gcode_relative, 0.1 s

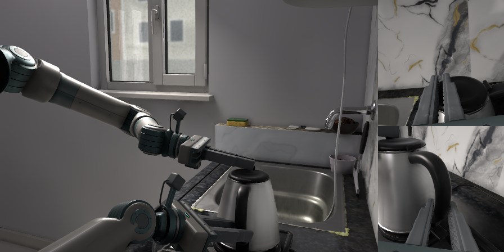R 739 75 109, 70 64 -31, 64 -76 -13, 25. L 746 217 219, 98 -7 -17, -7 -100 0, 8. Camera 778 -622 463, -21 96 -18, 98 21 0

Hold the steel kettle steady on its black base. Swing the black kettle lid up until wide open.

T1 G91 G1 X-0.5 Y-2.1 Z-0.8 A-1.6 B0.2 C0.0 S15.2
T2 G91 G1 X-0.1 Y0.9 Z2.0 A0.0 B0.0 C0.0 S0.3
